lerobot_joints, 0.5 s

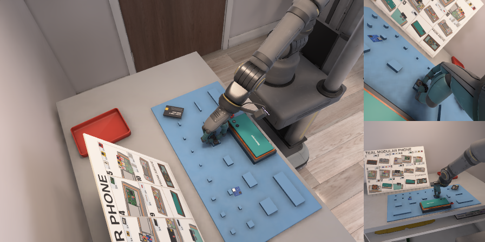R joints 79 -16 103 125 6 15 28, 445 181 833, 2 10 -99, 100 -3 1, 4, tips 15 27 91, 15 50 92, 5 38 52. Torso joints 410. Base. Camera 684 509 1490, -23 -54 -81, -89 45 -4
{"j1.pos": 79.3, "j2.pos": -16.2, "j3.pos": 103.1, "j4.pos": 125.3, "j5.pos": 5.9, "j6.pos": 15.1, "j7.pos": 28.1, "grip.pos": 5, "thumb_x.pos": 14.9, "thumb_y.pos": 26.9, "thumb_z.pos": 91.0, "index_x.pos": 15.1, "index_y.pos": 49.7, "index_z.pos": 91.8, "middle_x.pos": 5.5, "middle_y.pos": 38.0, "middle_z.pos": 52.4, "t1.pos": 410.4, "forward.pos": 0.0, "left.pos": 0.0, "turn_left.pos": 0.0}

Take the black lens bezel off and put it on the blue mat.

{"j1.pos": 77.6, "j2.pos": -15.8, "j3.pos": 101.3, "j4.pos": 124.9, "j5.pos": 5.4, "j6.pos": 15.9, "j7.pos": 28.3, "grip.pos": 9, "thumb_x.pos": 14.9, "thumb_y.pos": 24.9, "thumb_z.pos": 91.0, "index_x.pos": 15.1, "index_y.pos": 51.9, "index_z.pos": 91.8, "middle_x.pos": 5.5, "middle_y.pos": 38.0, "middle_z.pos": 52.3, "t1.pos": 410.4, "forward.pos": 0.1, "left.pos": -0.1, "turn_left.pos": 0.0}
